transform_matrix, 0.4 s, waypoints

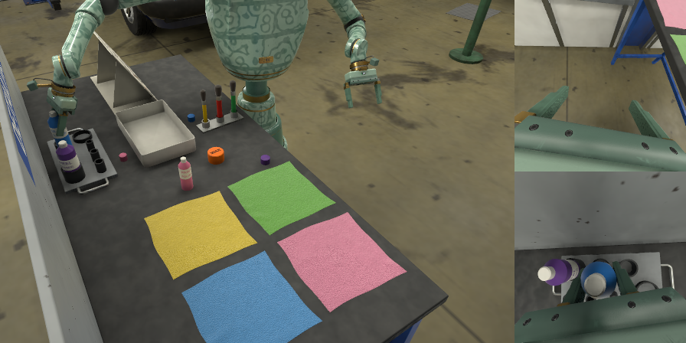R 345 -768 154, 20 -39 -90, -89 -45 -1, 45. L 382 328 108, 64 0 -77, 0 -100 0, 110. Base. Camera 1547 -421 885, -73 20 -65, 26 96 0
right matrix: 0.404 -0.892 0.205 0.345 -0.804 -0.452 -0.386 -0.768 0.437 -0.009 -0.899 0.154; gripper: 0.045
left matrix: 0.766 0.001 0.642 0.382 0.001 -1.000 0.001 0.328 0.642 -0.001 -0.766 0.108; gripper: 0.110
base: 0.000 0.000 0.000

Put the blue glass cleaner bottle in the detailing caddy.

right matrix: 0.407 -0.889 0.209 0.353 -0.800 -0.458 -0.388 -0.775 0.441 -0.009 -0.897 0.146; gripper: 0.039
left matrix: 0.766 0.001 0.642 0.381 0.001 -1.000 0.001 0.328 0.642 0.000 -0.766 0.108
